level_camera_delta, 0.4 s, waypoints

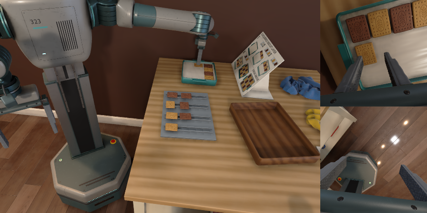R -390 509 451, 0 100 0, -88 0 -47, 128. L 294 695 1340, 0 100 0, -21 0 -98, 51. Base. Camera 774, 2 64 77, 100 -3 0

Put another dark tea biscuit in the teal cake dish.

R500501500500500500500 L453486349500556500500 B500500500
